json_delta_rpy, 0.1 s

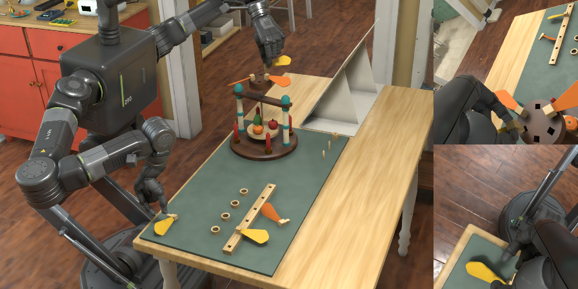R 351 -313 62, 42 -14 -90, -90 5 -43, 15, tips 15 26 124, 16 68 125, 6 43 74, -10 40 66, -22 39 60. L 465 193 290, 2 3 -100, -76 65 1, 1, tips 15 -35 124, 16 -56 125, 7 -45 63, -10 -43 56, -22 -41 51. Base. Camera 1084 -1247 955, -42 74 -52, 89 45 -8

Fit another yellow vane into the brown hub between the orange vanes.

{"right": {"position": {"x": 0.2, "y": 0.7, "z": 0.4}, "rotation": {"roll": -0.3, "pitch": 0.0, "yaw": 0.0}}, "left": {"position": {"x": 0.3, "y": 0.0, "z": -0.1}, "grip": 0.00}}
